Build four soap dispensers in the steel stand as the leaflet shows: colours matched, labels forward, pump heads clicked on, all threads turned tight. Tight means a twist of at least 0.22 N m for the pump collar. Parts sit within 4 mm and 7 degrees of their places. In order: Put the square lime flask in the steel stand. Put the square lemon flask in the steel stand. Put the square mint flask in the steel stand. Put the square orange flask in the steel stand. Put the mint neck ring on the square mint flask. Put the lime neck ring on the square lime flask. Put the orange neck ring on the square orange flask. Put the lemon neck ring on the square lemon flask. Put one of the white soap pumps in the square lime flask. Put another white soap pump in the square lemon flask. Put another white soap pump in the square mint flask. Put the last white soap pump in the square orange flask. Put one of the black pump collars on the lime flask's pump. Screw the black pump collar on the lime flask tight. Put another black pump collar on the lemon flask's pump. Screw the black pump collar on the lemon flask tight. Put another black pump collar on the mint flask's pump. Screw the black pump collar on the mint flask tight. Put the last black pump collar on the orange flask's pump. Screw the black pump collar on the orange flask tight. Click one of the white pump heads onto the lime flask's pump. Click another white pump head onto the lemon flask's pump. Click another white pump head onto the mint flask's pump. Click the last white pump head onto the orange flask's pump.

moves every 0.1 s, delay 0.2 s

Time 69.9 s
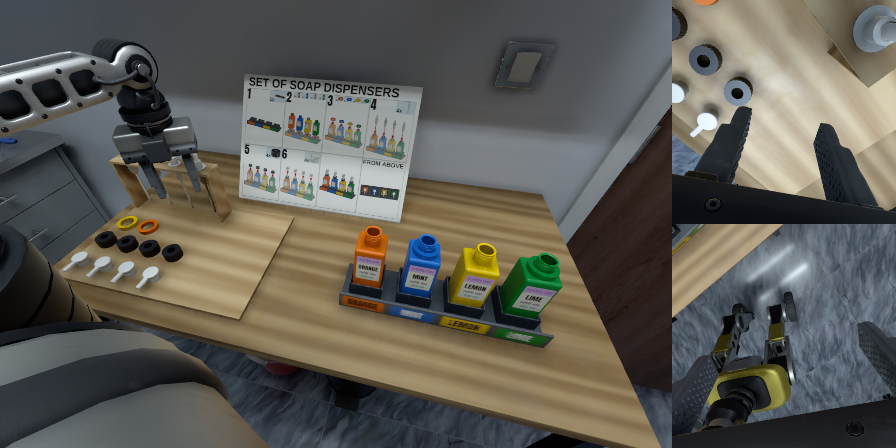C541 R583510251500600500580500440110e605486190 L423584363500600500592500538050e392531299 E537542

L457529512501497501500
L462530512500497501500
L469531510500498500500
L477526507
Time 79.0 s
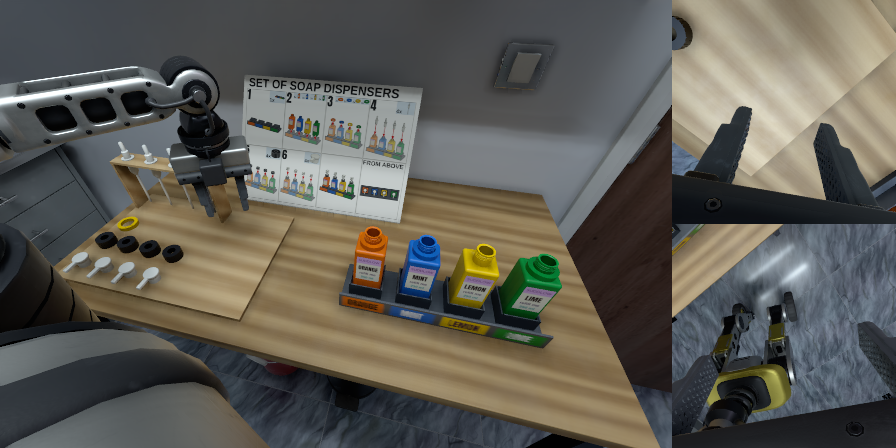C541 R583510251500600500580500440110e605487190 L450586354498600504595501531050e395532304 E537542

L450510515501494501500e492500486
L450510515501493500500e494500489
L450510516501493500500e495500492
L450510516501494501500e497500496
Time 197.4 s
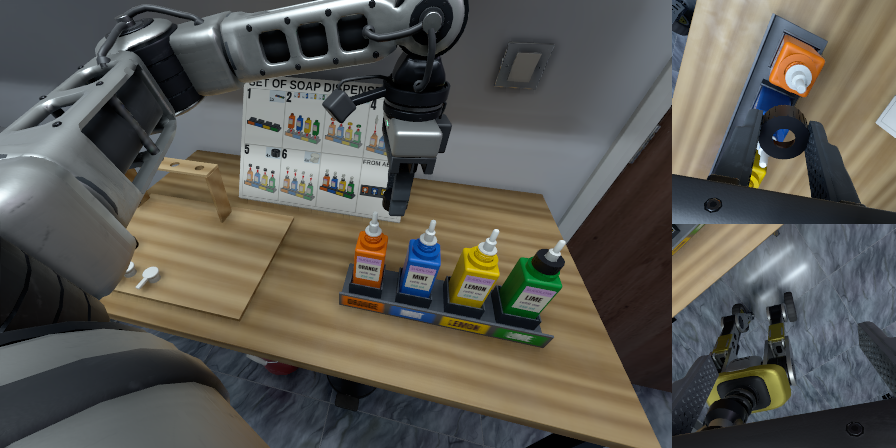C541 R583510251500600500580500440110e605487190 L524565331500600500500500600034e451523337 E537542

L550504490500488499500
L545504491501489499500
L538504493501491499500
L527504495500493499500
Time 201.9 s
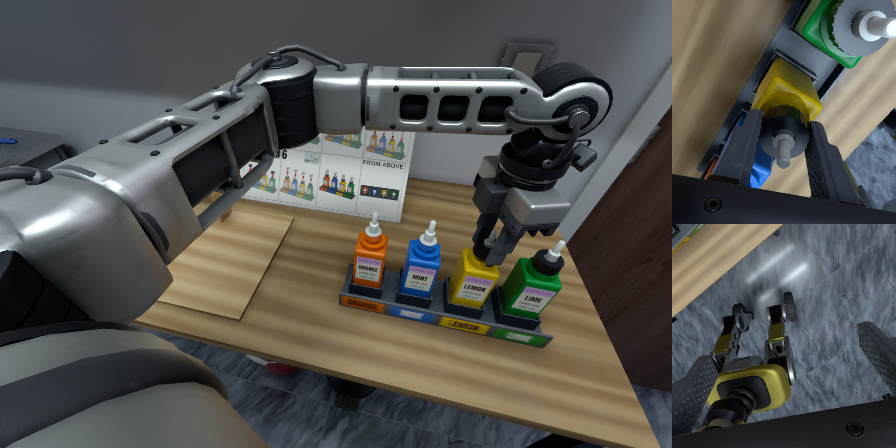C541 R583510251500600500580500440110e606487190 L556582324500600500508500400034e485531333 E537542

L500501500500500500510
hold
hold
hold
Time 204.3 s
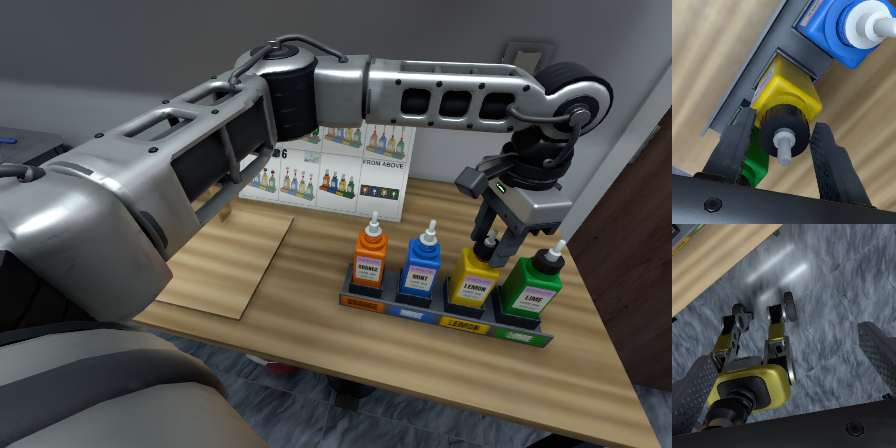C541 R583510251500600500580500440110e605487190 L557582324500600500475500597044e485528333 E537542

L500500500500447500500
L500500500500447500500
L500500500500446500500
L500500500500446500500
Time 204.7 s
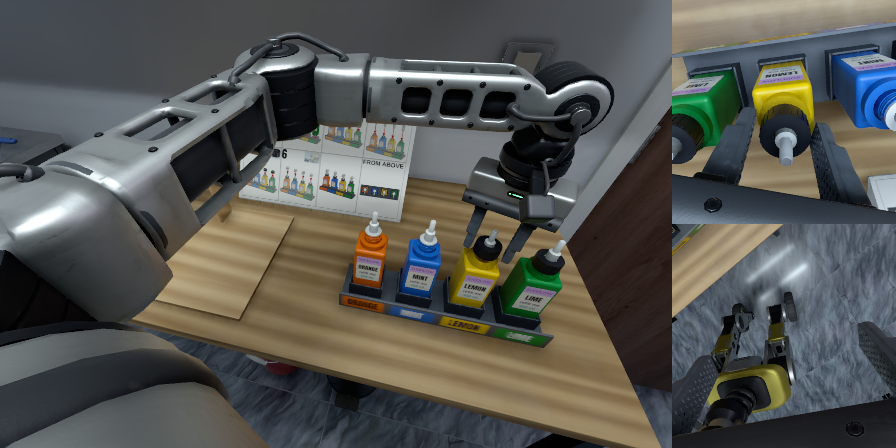C541 R583510251500600500580500440110e605487190 L557581325500600500412500548044e485528333 E537542

L500500500500447500500
L499500500500447500500
L499500500500446501500
L500500500500446501500e501494499
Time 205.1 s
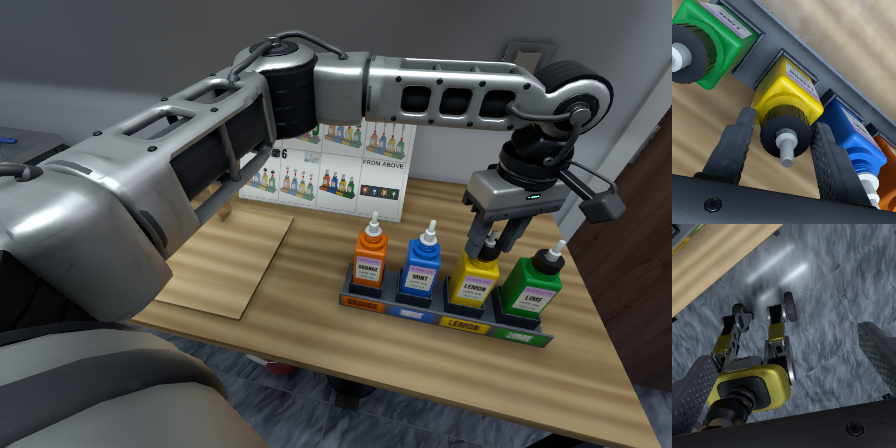C541 R583510251500600500580500440110e605487190 L557581325500600500403500478044e485527333 E537542

L500500500501459500500
L500500500500481500500
L500500500500495500500
hold
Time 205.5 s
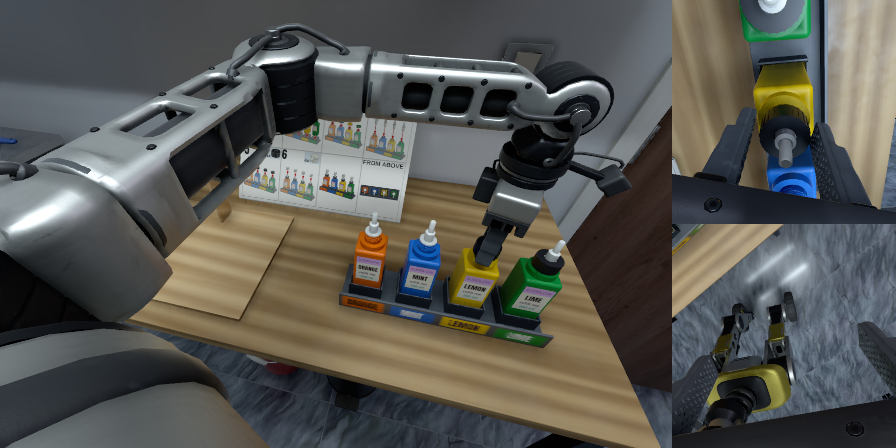C541 R583510251500600500580500440110e605487190 L556581325500600500452500412044e485525333 E537542

L500500500500500500483
hold
hold
hold
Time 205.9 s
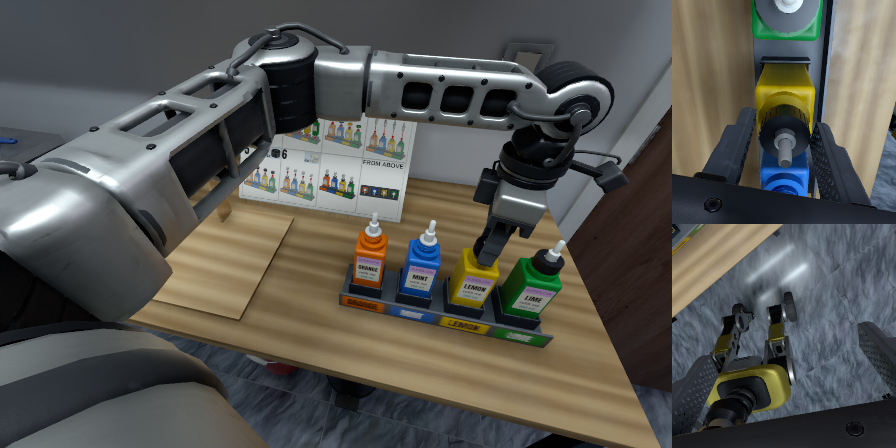C541 R583510251500600500580500440110e605487190 L556581325500600500457500410033e485525333 E537542

L500500500500513500500
L500501500500535500504
L500501500500549500500
L500501500500553500500
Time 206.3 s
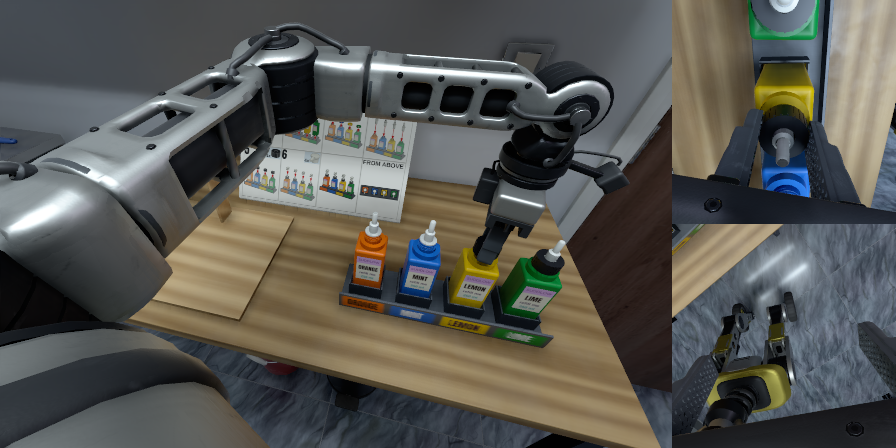C541 R583510251500600500580500440110e606487190 L556581325500600500454500411034e485526333 E537542

L500501500500553500500
L500501500500553500500
L500501500500554500500
L500501500500554500500
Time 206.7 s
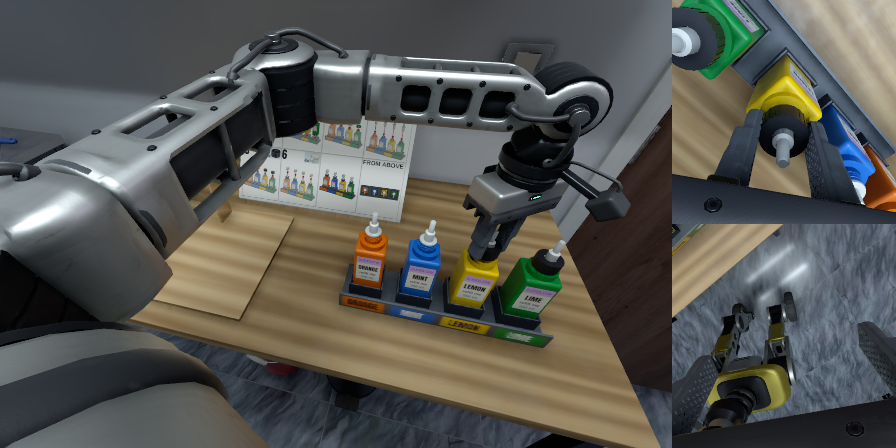C541 R583510251500600500580500440110e606487190 L556582324500600500404500474034e485527333 E537542

L500501500500554500500
L500501501500554501500
L501501501500554501500
L501501500500554500500
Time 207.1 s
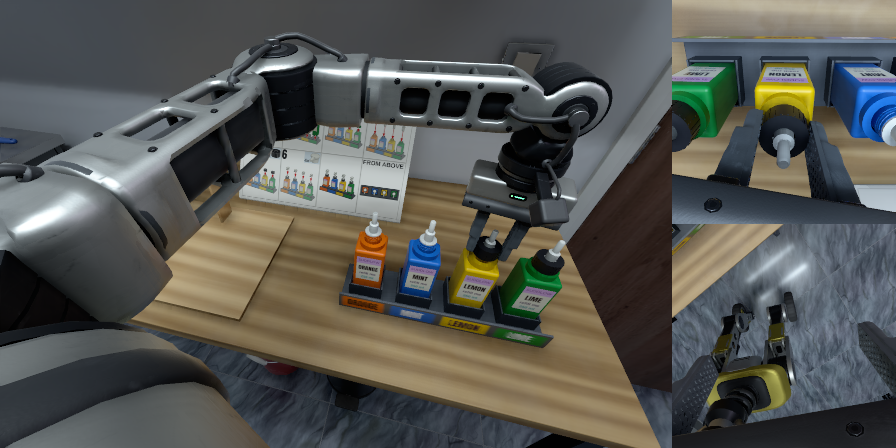C541 R583510251500600500580500440110e606487190 L556582324500600500415500553034e485528333 E537542

L500501500500553500500
L500501501500553500500
L500501501500554500500
L500501501500554500500
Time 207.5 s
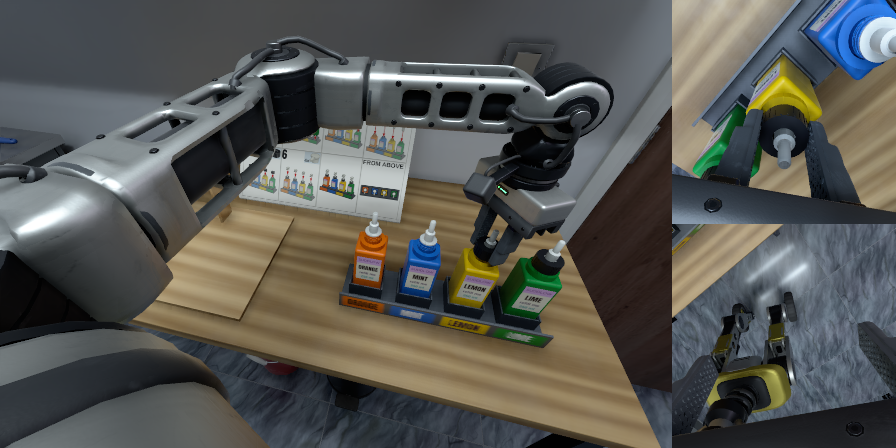C541 R583510251500600500580500440110e606487190 L557582324500600500481500598034e485529333 E537542

L500501500500554500500
L500501500500554500500
L501501500500554500500
L501501500500553500500
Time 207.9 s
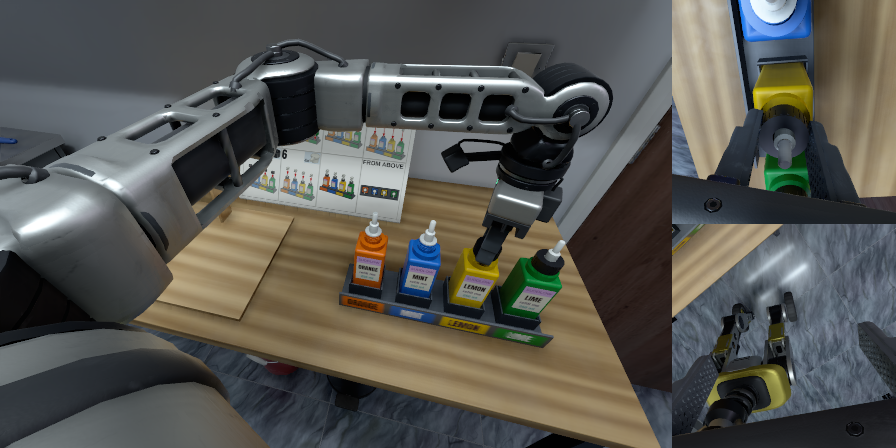C541 R583510251500600500580500440110e606487190 L556582324500600500559500581034e485529333 E537542

L500501500500553500500
L500501500500554500500
L500501501500554500500
L501501501500554500500
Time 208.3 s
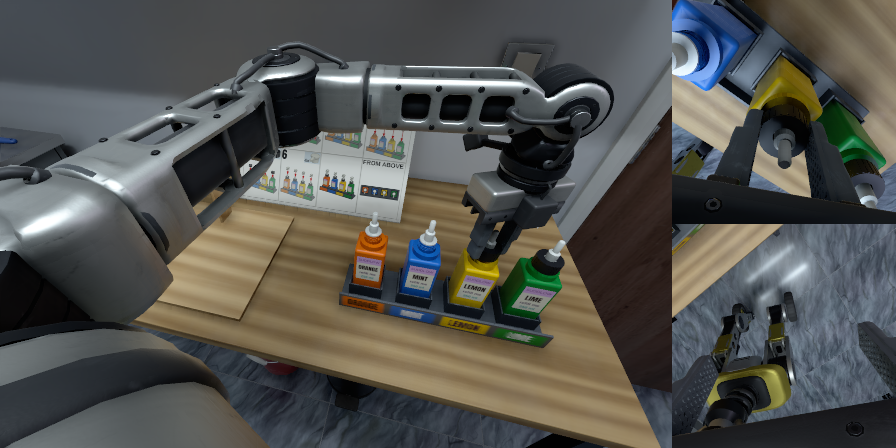C541 R583510251500600500580500440110e606487190 L556582324500600500599500512034e485530333 E537542

L501501500500554500500
L500501500500554500500
L500501500500554500500
L500501500500554500500
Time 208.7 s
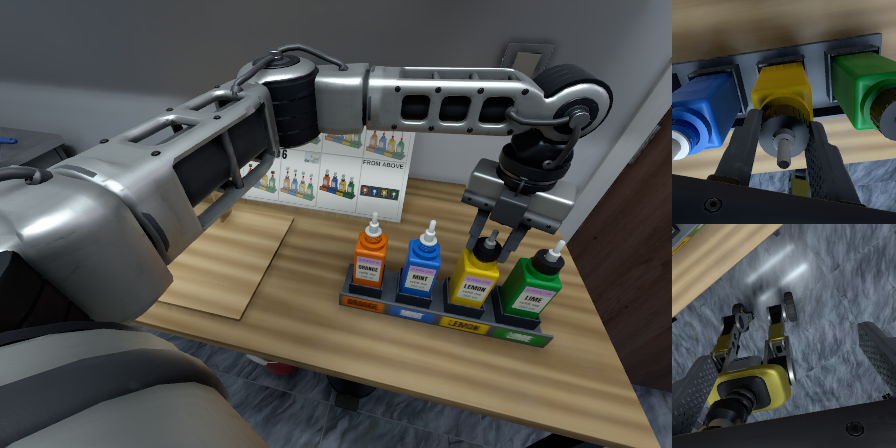C541 R583510251500600500580500440110e606487190 L557582325500600500576500435034e485530333 E537542

L500501500500541500500
L500500501500519500500
L500500501500505500500
hold
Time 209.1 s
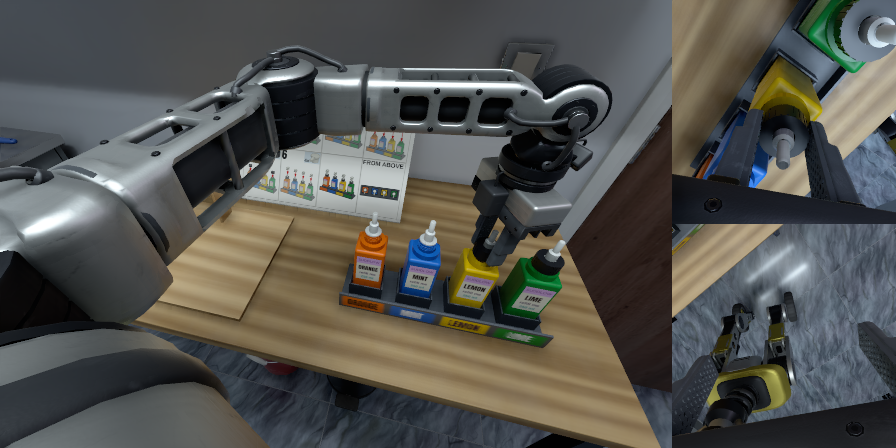C541 R583510251500600500580500440110e606487190 L556582324500600500512500401034e485531333 E537542

hold
L500500500500500500510
hold
hold
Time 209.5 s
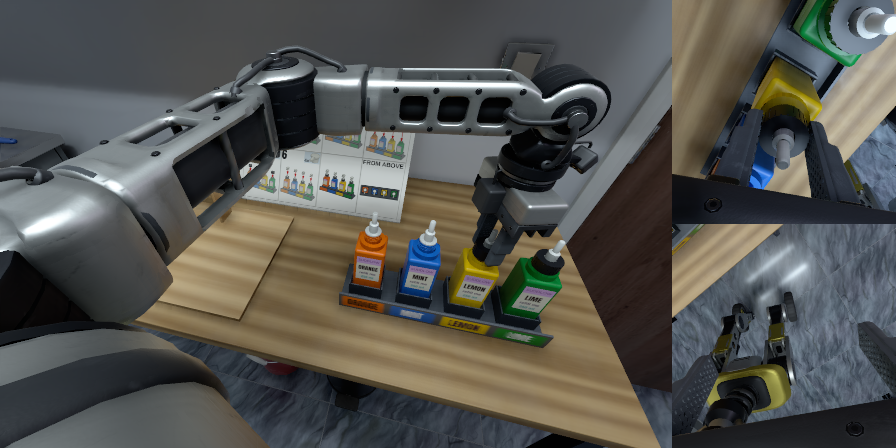C541 R583510251500600500580500440110e605487190 L556582325500600500507500400034e485531333 E537542

hold
L501500500500488500500
L501500500500466500500e500497500
L500500500500451500500
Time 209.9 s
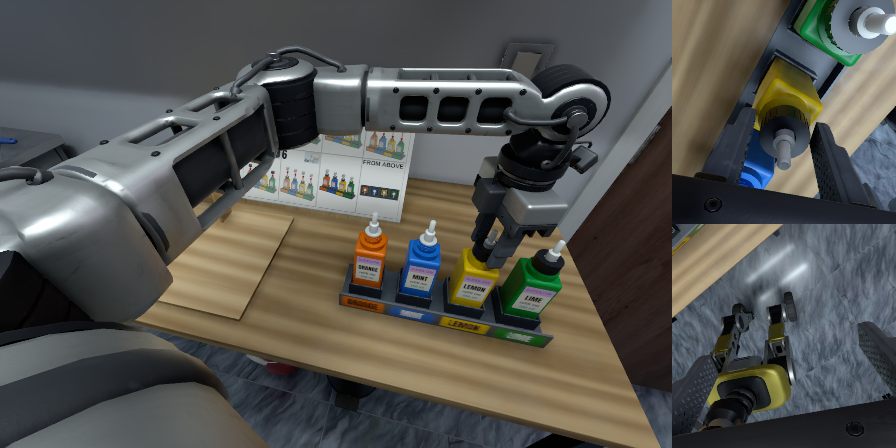C541 R583510251500600500580500440110e605487190 L556582325500600500507500400044e485531333 E537542

L499501500500447500500
L499501500500446500500
L500500500500446500500
L500500500500446500500
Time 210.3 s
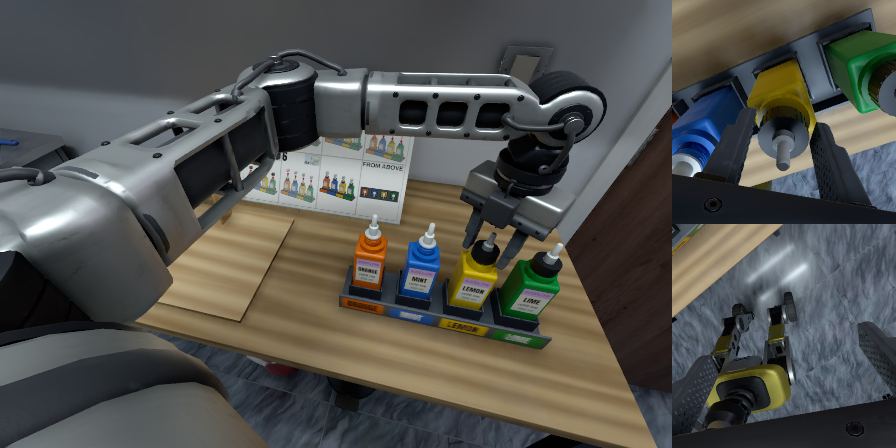C541 R583511251500600500580500440110e606487190 L556584325500600500566500425044e485531333 E537542

L500500500500446500500
L500500500500447500500e501496499
L500500500500447500500
L500499500500446500500
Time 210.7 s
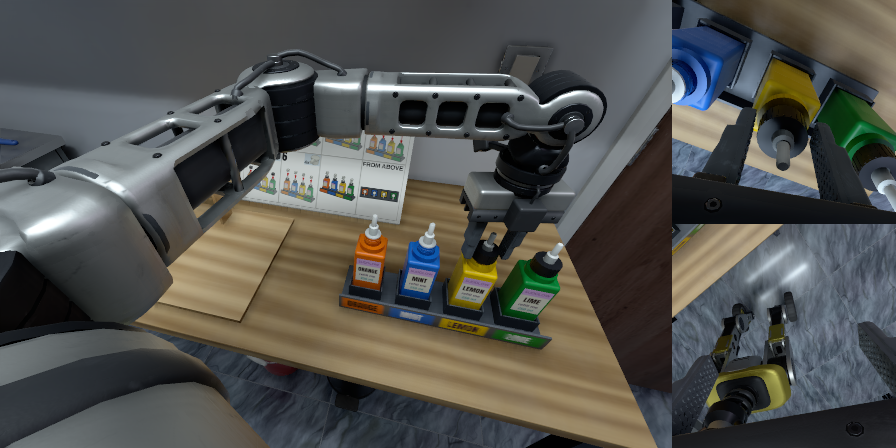C541 R583511251500600500580500440110e606487190 L556583325500600500600500508044e485531333 E537542

L500499500500446500500
L500500500500446500500
L501500500500446500500
L501500500500447500500
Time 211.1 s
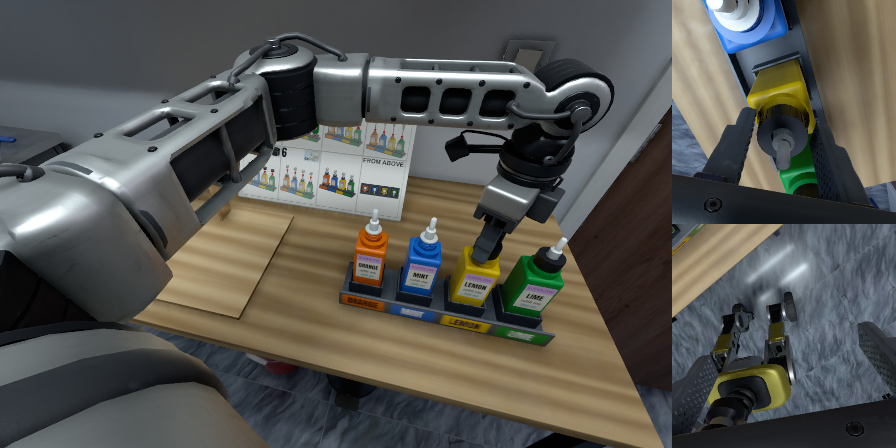C541 R583509251500600500580500440110e605486191 L556581325500600500570500572044e485528333 E537542

L500500500500447500500
L500500500501446500500
L500500500501446500500
L500500499500447500500
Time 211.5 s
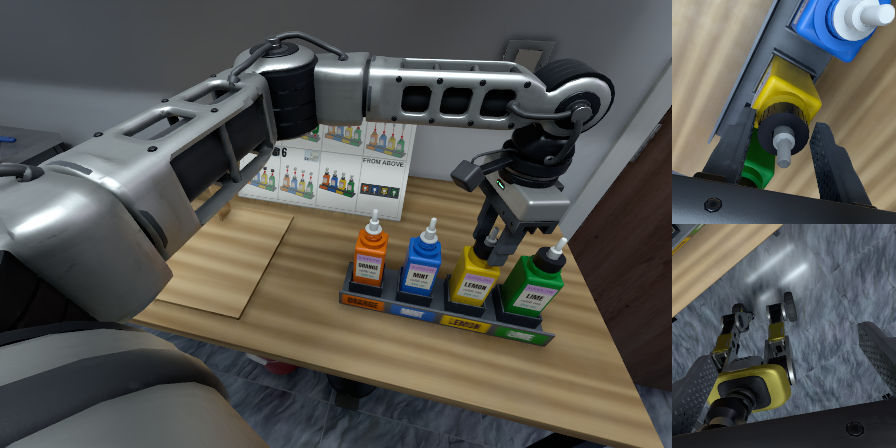C541 R583509251500600500580500440110e605486191 L557581325500600500495500600044e485527333 E537542

L500500500500447500500
L500500500500446500500
L500500500500446500500
L499500500500446500500
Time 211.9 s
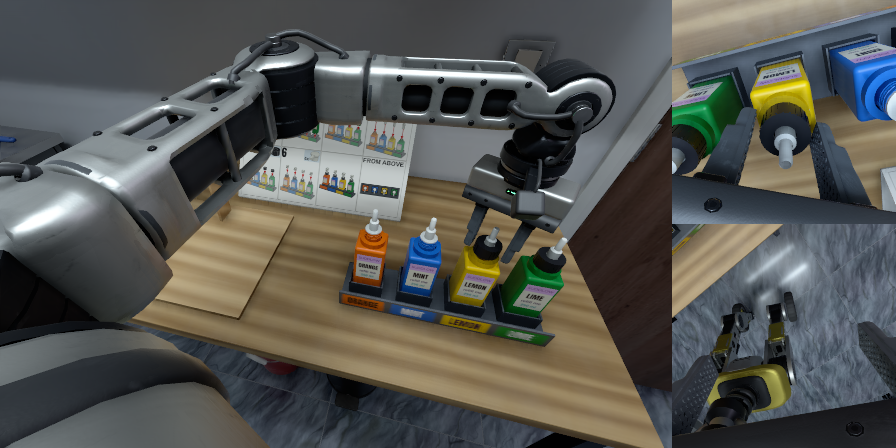C541 R583509251500600500580500440110e605486191 L557581325500600500417500556044e485527333 E537542

L500500500500446500500
L500500500500447500500
L500500500500447500500
L500500500500446500500
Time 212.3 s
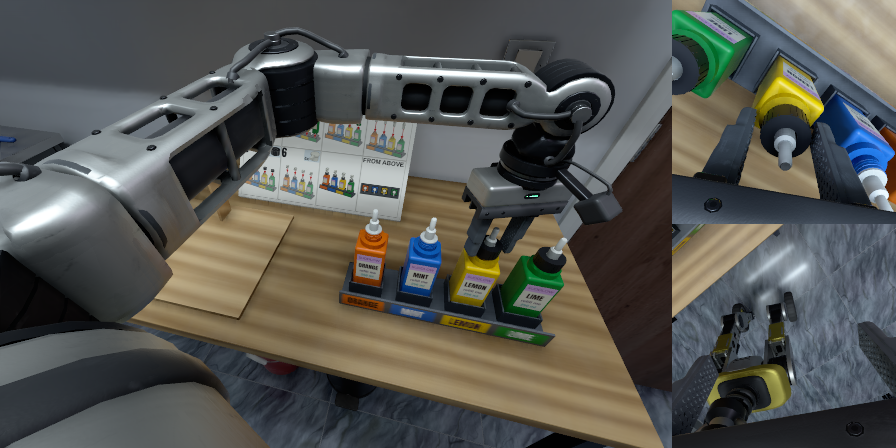C541 R583509251500600500580500440110e605486191 L557581324500600500403500477044e485527333 E537542

L500500500500446500500
L500500500500459500500
L500500500500481500500
L500500500500495500500
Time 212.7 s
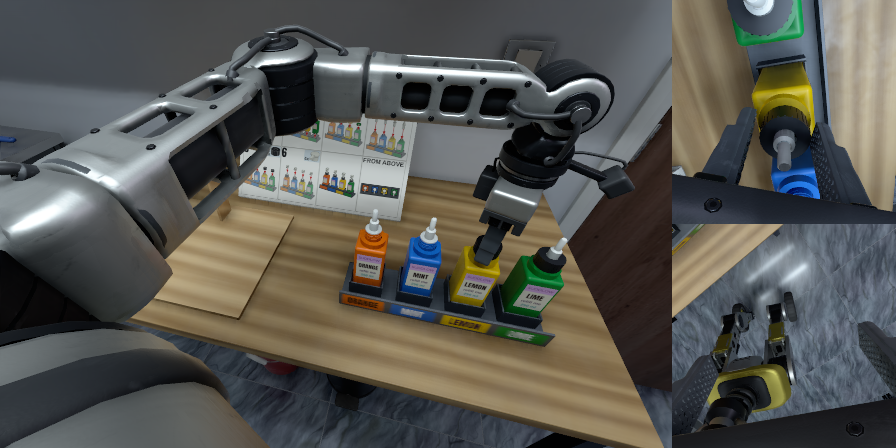C541 R583509251500600500580500440110e605486191 L557581324500600500448500415044e485526333 E537542

hold
L500500500500500500483
hold
hold
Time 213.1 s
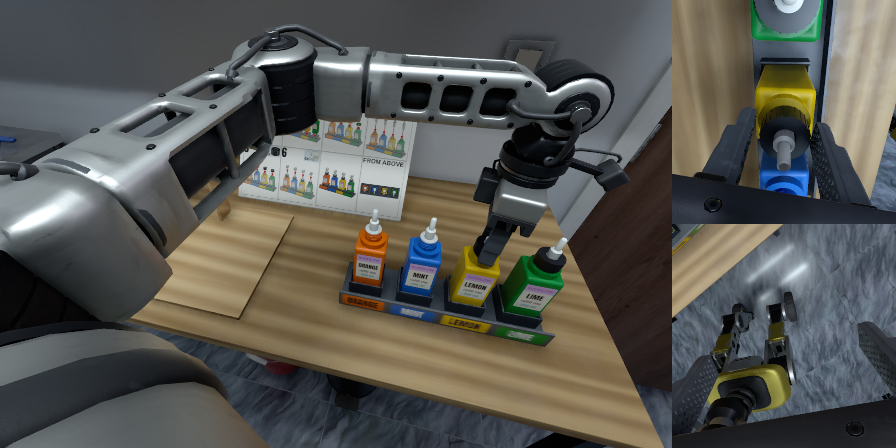C541 R583509251500600500580500440110e605486191 L557581324500600500457500410044e485526333 E537542

hold
L500500500500513500500
L500500500500535500504
L500500500500549500500e501498500
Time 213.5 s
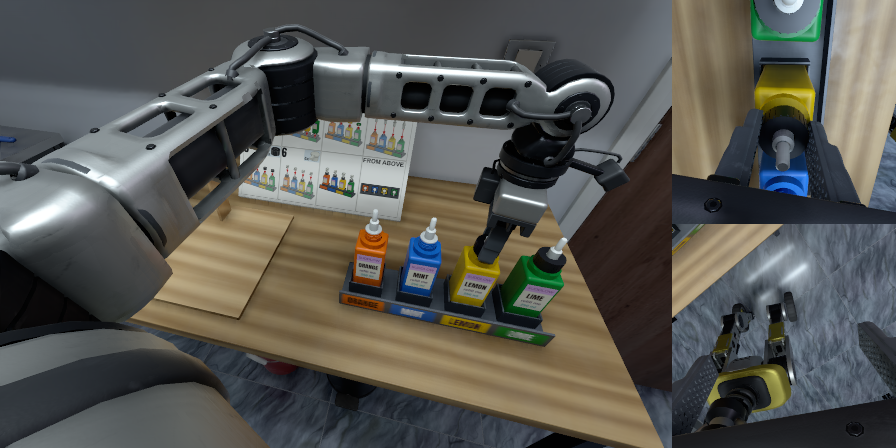C541 R583509251500600500580500440110e605486191 L557581324500600500454500411034e485526333 E537542

L500500500500553500500
L500500500500553500500
L500501501500553500500
L500500501500554500500
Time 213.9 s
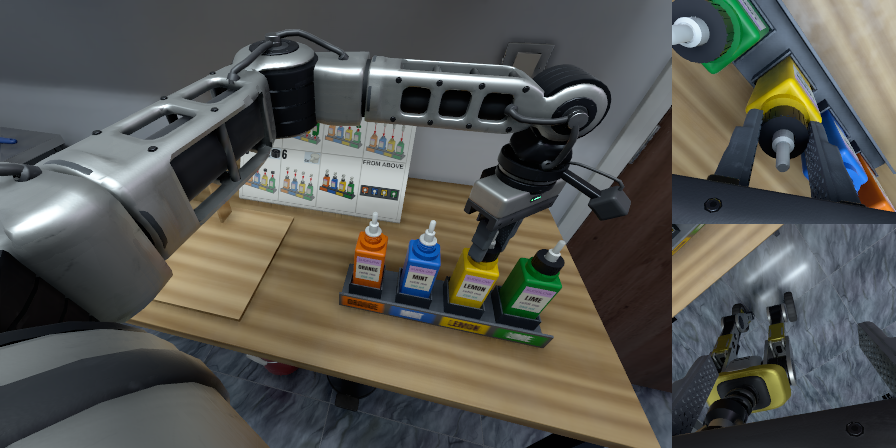C541 R583510251500600500580500440110e605487190 L557582324500600500411500455034e485527333 E537542

L500500500501554500500
L500501500501554500500
L500501500500554500500
L500500500500554500500
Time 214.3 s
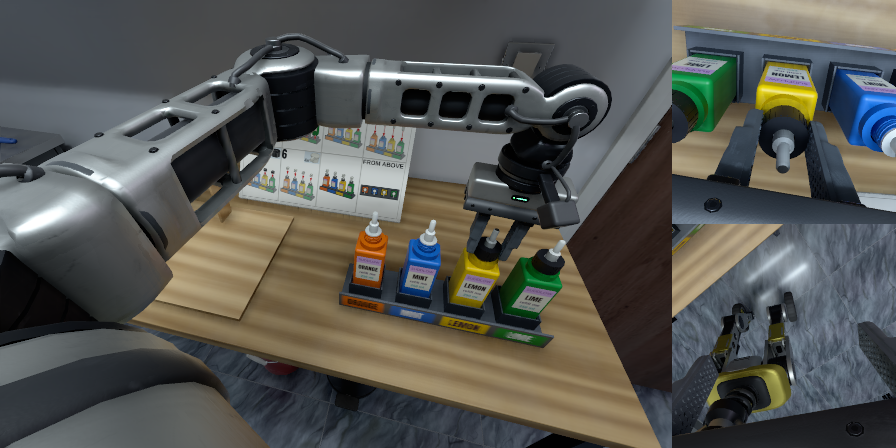C541 R583510251500600500580500440110e605487190 L557582325500600500406500534034e485528333 E537542

L500500501500554500500
L500501501500553500500
L500501501500553500500
L500500500501554500500
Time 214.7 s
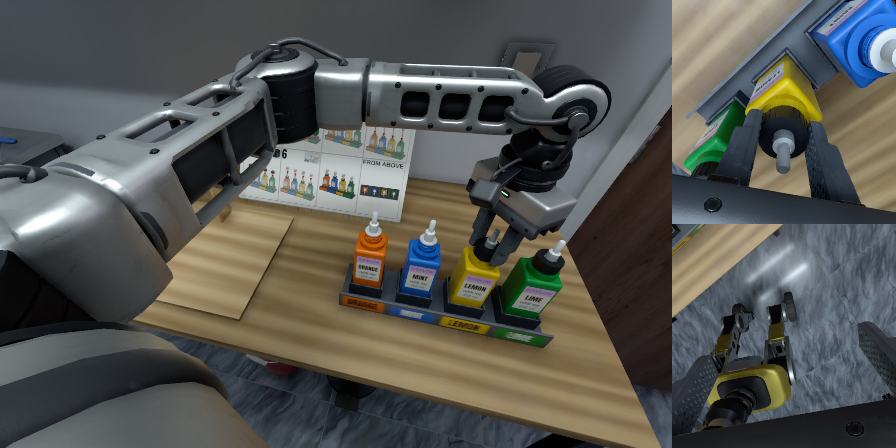C541 R583510251500600500580500440110e605487190 L557582324500600500462500592034e485529333 E537542

L500500500501554500500
L500500501500554500500
L500500501500554500500
L500501500500554499500
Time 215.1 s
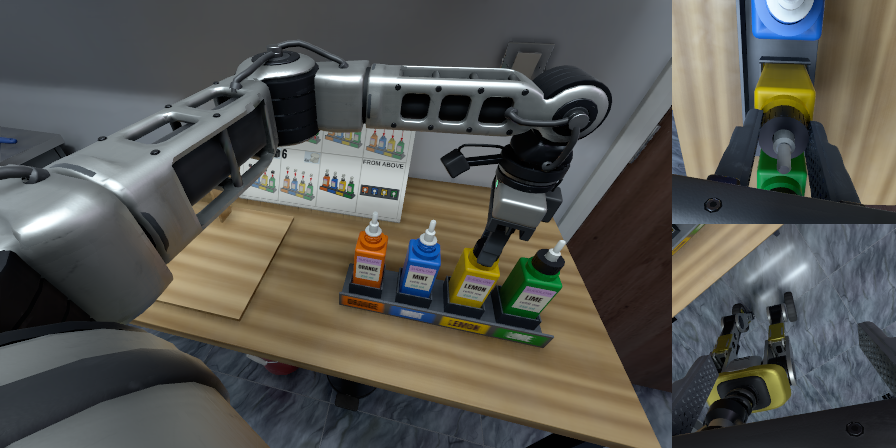C541 R583510251500600500580500440110e605487190 L556582324500600500550500586034e485529333 E537542

L500501500500554499500
L501500500500554500500
L501500500500553500500
L501500500500553500500
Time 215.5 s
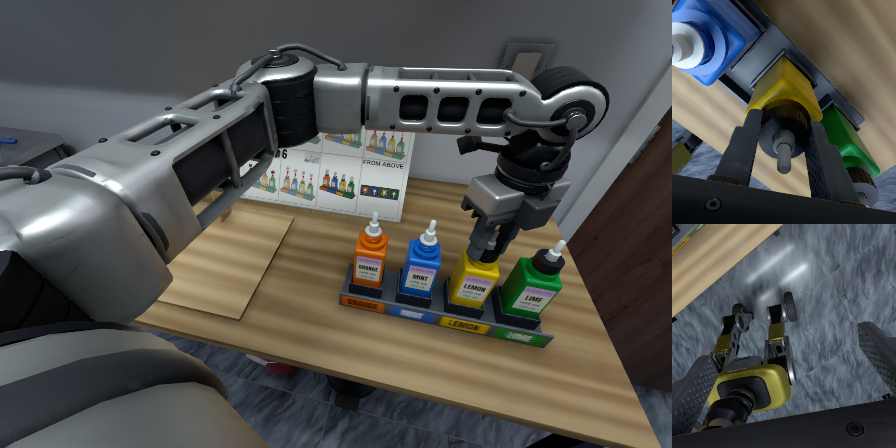C541 R583510251500600500580500440110e606487190 L556583325500600500598500522034e485530333 E537542

L500500500500554500500
L500500500500554499500
L500500500500554499500
L500500500500554500500
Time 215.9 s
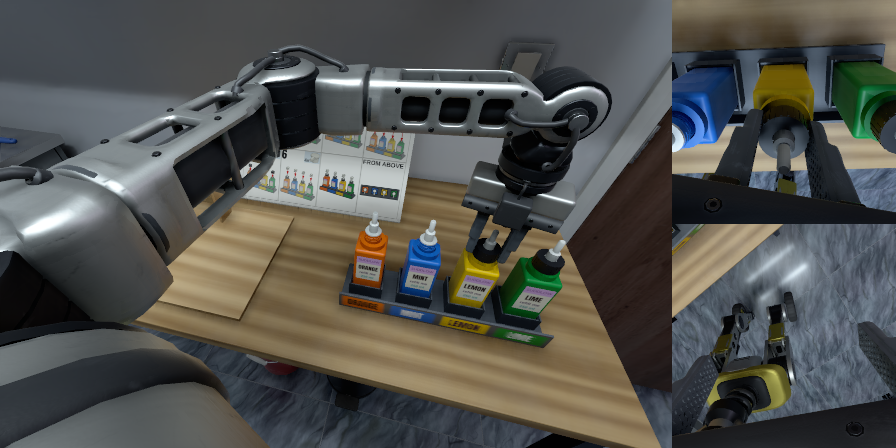C541 R583510251500600500580500440110e605487190 L556583324500600500582500443034e485530333 E537542

L500500500500554500500
L500500500500541500500
L500500500500519500500
L500500500500505500500
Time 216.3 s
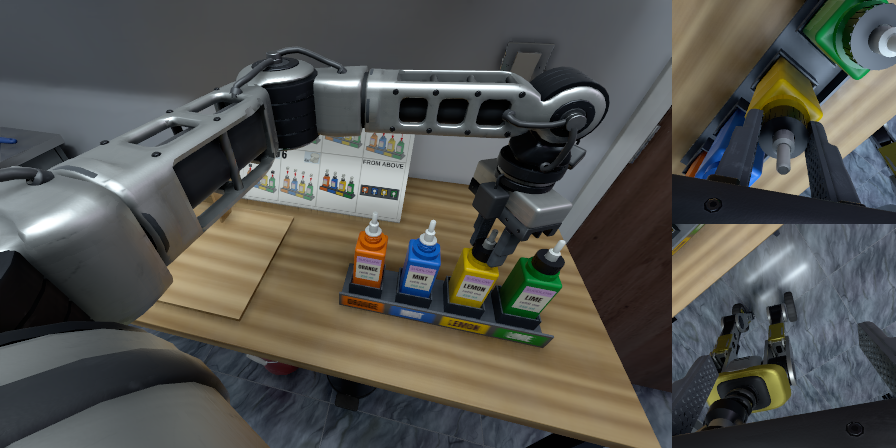C541 R583510251500600500580500440110e605487190 L556583324500600500517500401034e485531333 E537542

hold
hold
L500500500500500500510
hold
hold
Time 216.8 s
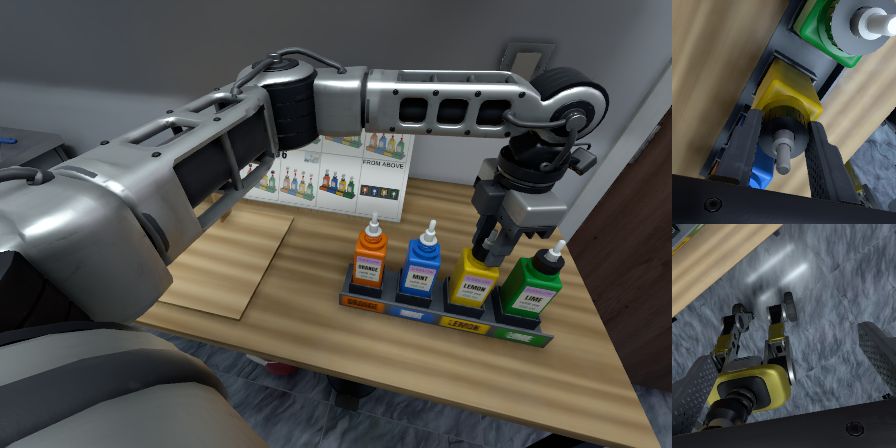C541 R583510251500600500580500440110e605487190 L556583324500600500507500400034e485531333 E537542

hold
L500500500500488500500e500497500
L500500500500468500500
L500500500500454500500
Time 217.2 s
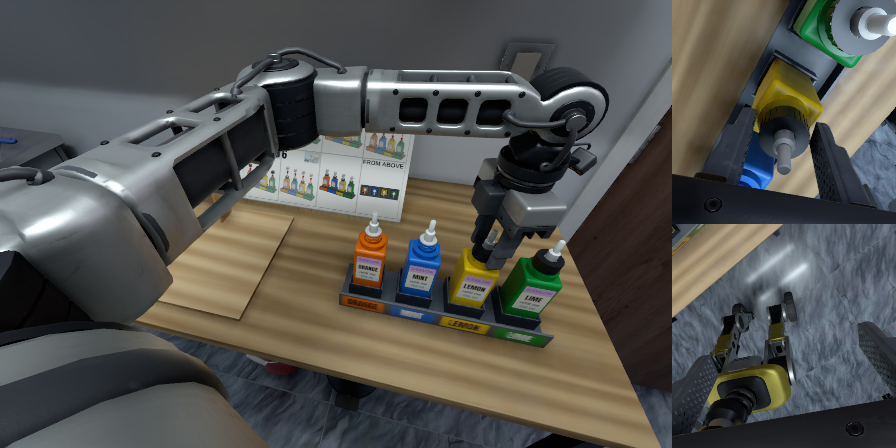C541 R583510251500600500580500440110e605487190 L556583324500600500507500400044e485531333 E537542

L500500500500450500500
L500500500500449500500
L500500500500449501500
L500500500500449501500
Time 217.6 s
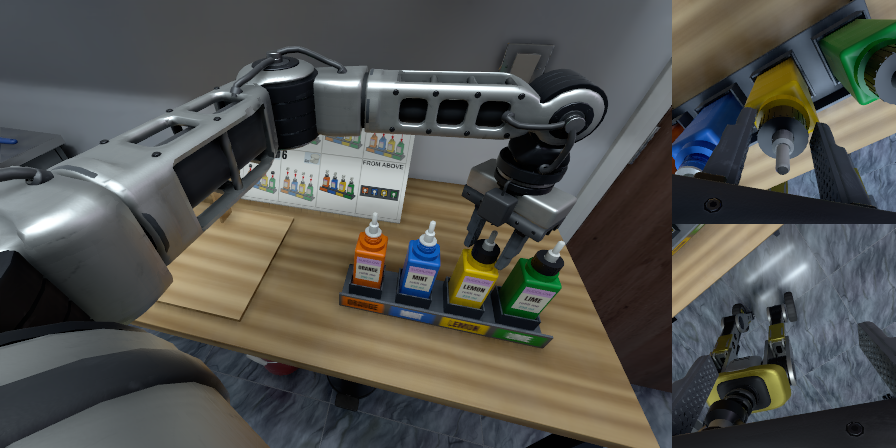C541 R583510251500600500580500440110e606487190 L557583324500600500556500417044e485531333 E537542

L500500500500449500500
L500500500501449500500
L500500500501449500500e499497500
L500500500500449500500
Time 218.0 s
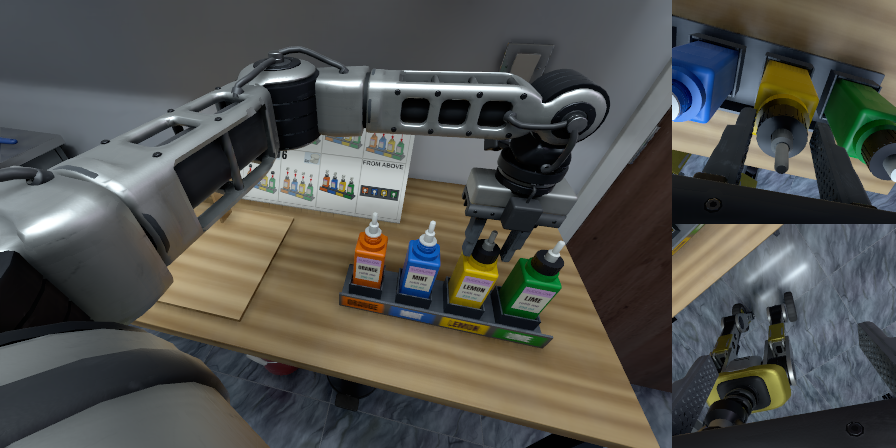C541 R583510251500600500580500440110e606487190 L557583324500600500598500480044e485531333 E537542

L500500501500450499500
L500500500500450500500
L500500500500449500500
L500500500500449500500
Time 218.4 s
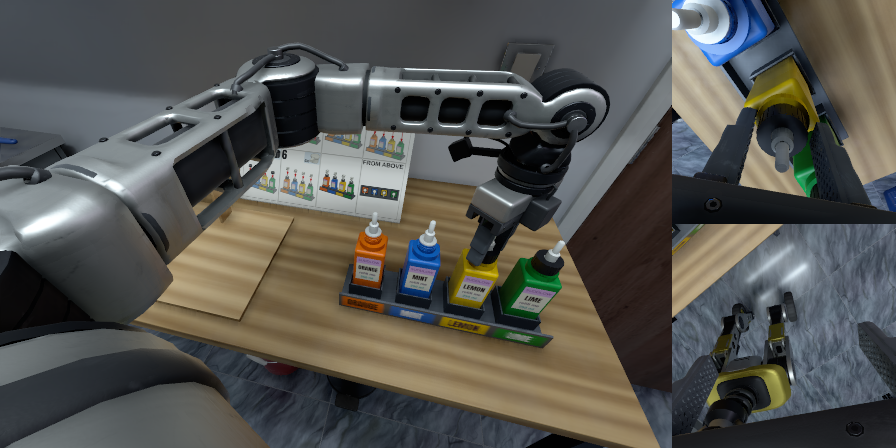C541 R583510251500600500580500440110e606487190 L557583325500600500578500563044e485530333 E537542

L500500500500449500500
L500500500500449500500
L500500500501449500500e499496500
L500500500501449500500
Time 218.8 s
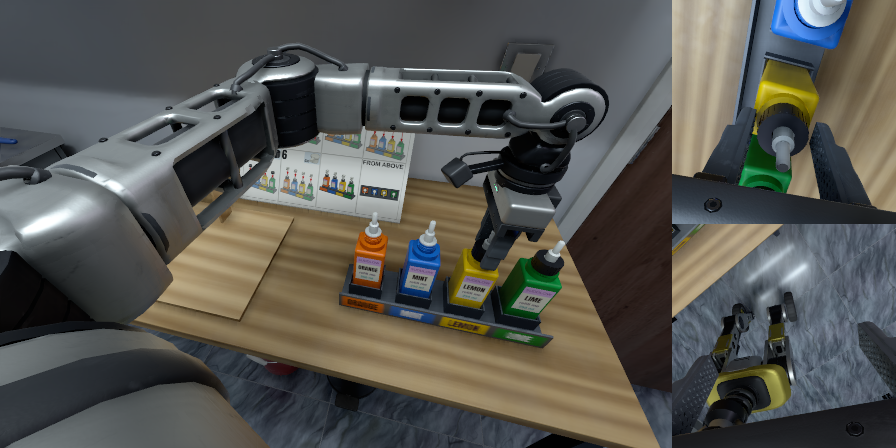C541 R583510251500600500580500440110e606487190 L556583325500600500521500598044e485530333 E537542

L500500500500450500500
L500500500500450500500
L500500500500449500500
L500500500500449500500
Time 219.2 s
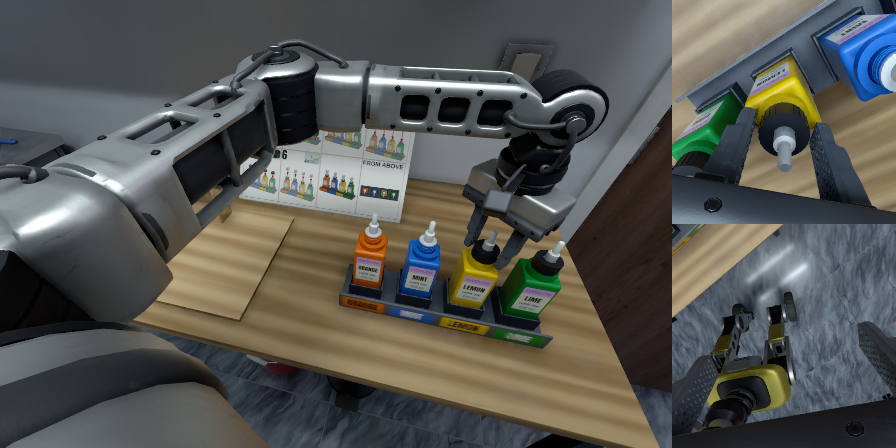C541 R583510251500600500580500440110e606487190 L557583325500600500438500579044e485529333 E537542

L500500500500449500500
L500500500500449500500
L500500500500449500500
L500500500500449500500e499496500
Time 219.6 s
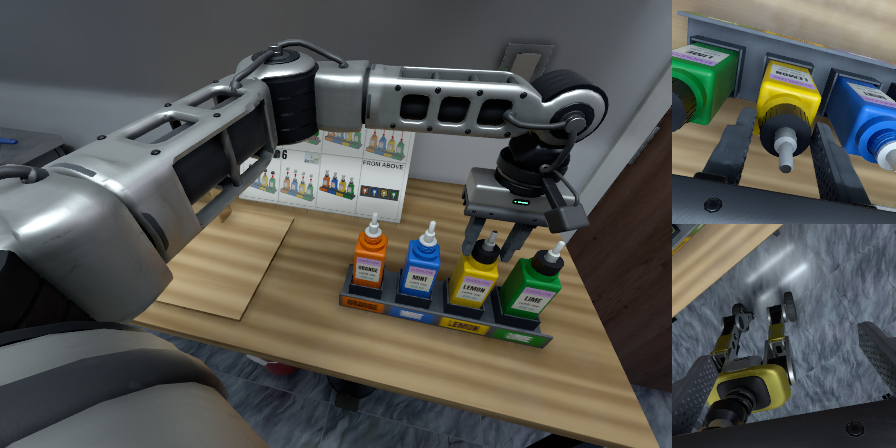C541 R583510251500600500580500440110e606487190 L557583325500600500401500513044e485529333 E537542

L500500500501449500500
L500500500501461500500
L500500500500482500500
L500500500
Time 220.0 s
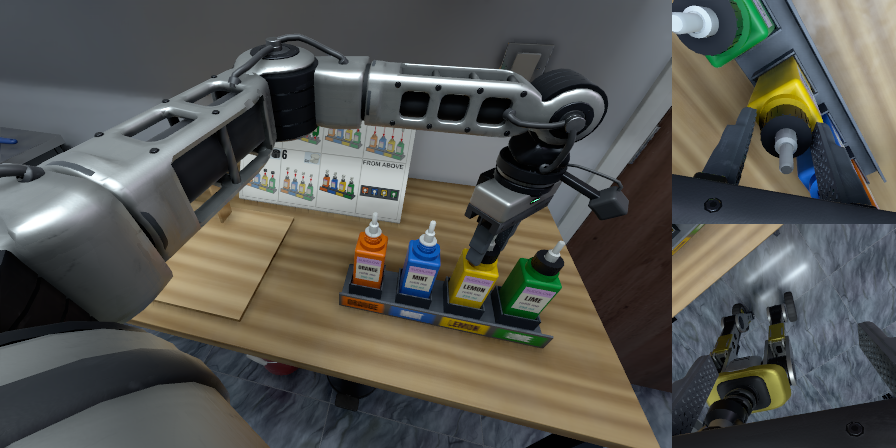C541 R583510251500600500580500440110e606487190 L556583325500600500421500439044e485528333 E537542

hold
L500500500500500500484
hold
hold
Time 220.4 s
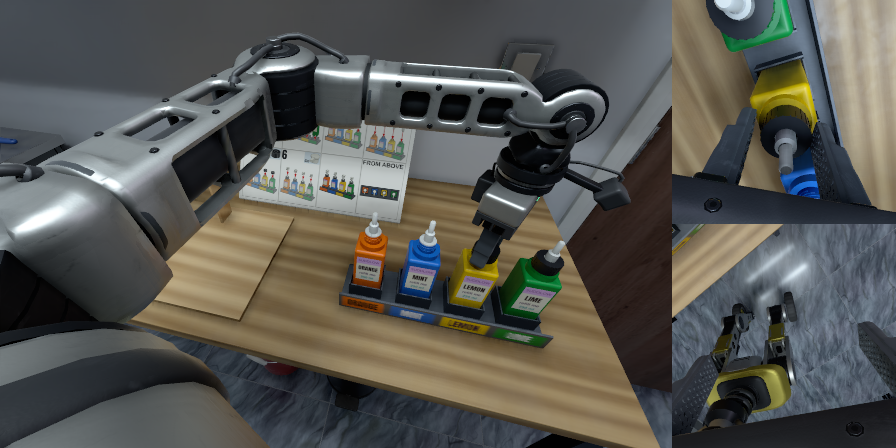C541 R583510251500600500580500440110e606487190 L557583325500600500432500427044e485528333 E537542

hold
L500500500500500500493
L500500500500500500504
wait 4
L500500500500522500500
L500500500500544500500
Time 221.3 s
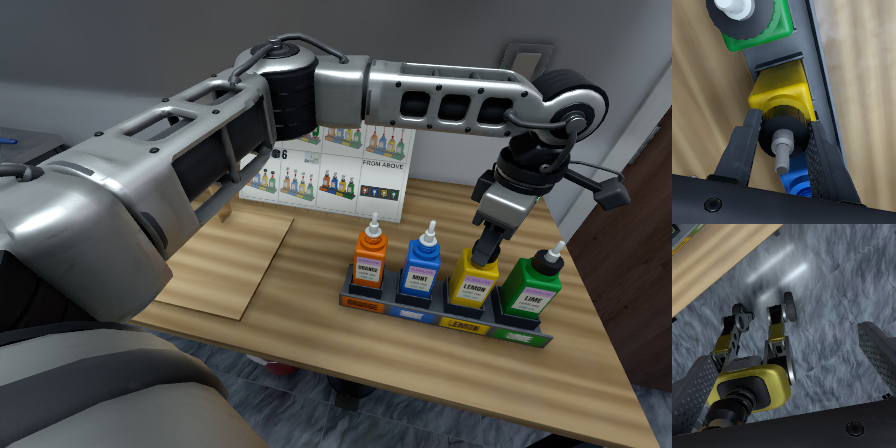C541 R583510251500600500580500440110e606487190 L556583325500600500432500427034e485528333 E537542

L500500500500552500500
L500500500500552500500
L500500500500552500500
L500500500500552500500
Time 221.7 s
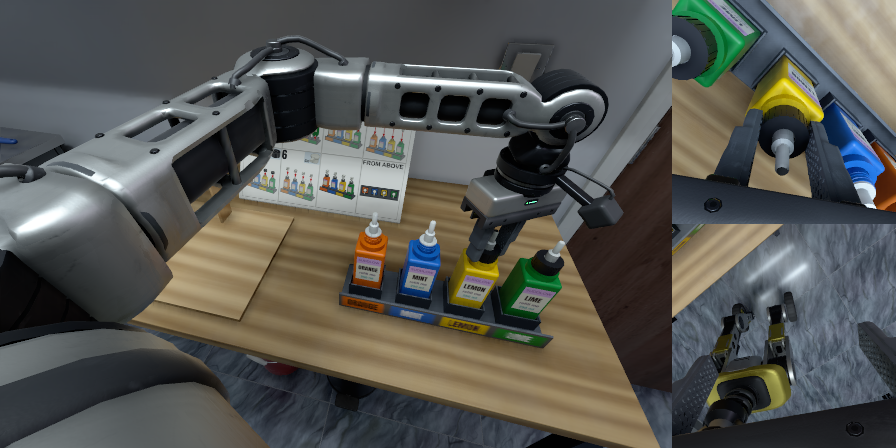C541 R583510251500600500580500440110e606487190 L557583325500600500402500481034e485528333 E537542

L500500500500552500500
L500500500500551500500
L500500500500551500500
L500500501500550500500
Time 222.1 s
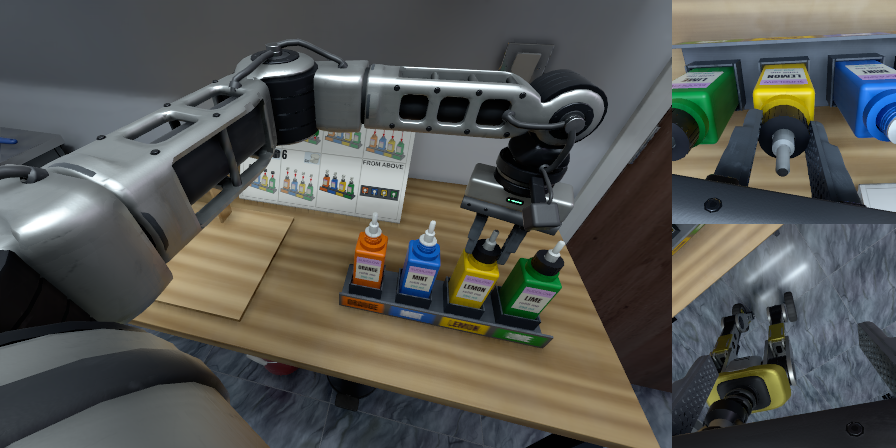C541 R583510251500600500580500440110e606487190 L557583324500600500418501557034e485529333 E537542

L500500501501538500500
L500500500501524500500
L500500500501518500500
L500500500500517500500
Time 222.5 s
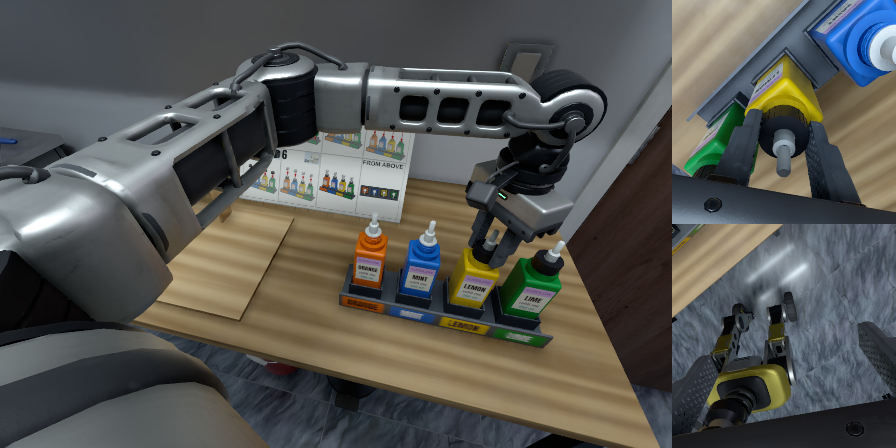C541 R583510251500600500580500440110e606487190 L557583324500600499464501593034e485530333 E537542

L500500501500517500500
L500500501501519500500
L500500500501532500500
L500500500501545500500
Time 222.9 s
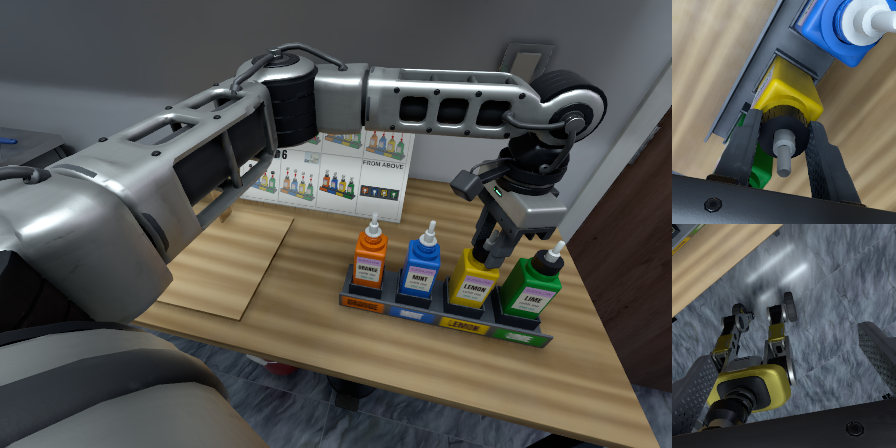C541 R583510251500600500580500440110e606487190 L557583324500600499491501600034e485530333 E537542

L500500501500550500500
L500500501500551500500
L500500501501552500500
L500500501501550500500
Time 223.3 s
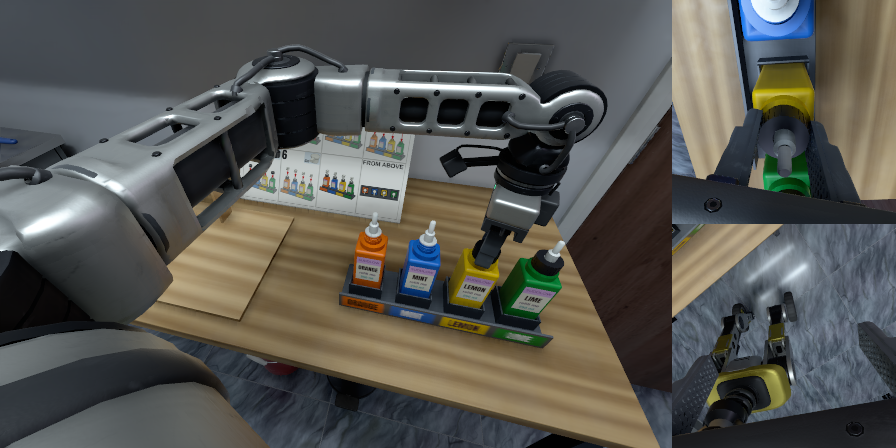C541 R583510251500600500580500440110e606487190 L557584324500600499558501582034e485530333 E537542

L500500500500539500500
L500500500500527500500
L501500500500517499500
L501500500500511499500
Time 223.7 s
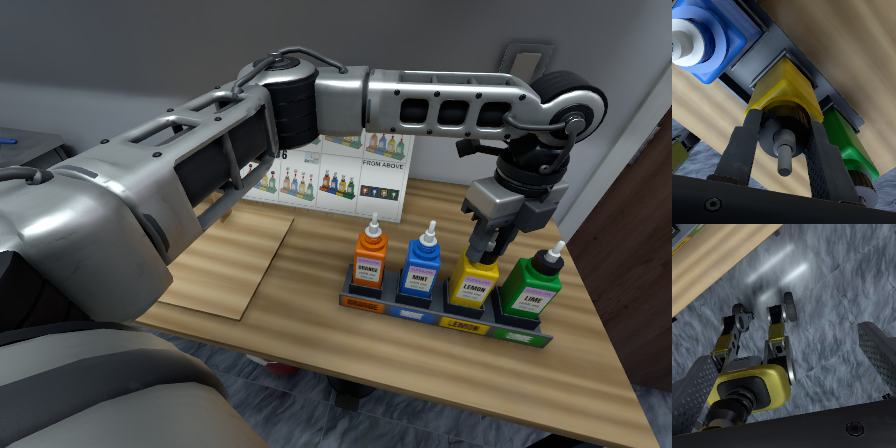C541 R583510251500600500580500440110e606487190 L556584324500600500596501529034e485531333 E537542

L501500500500508500500
L501500500501507500500
L500500500501507499500
L500500500500508499500
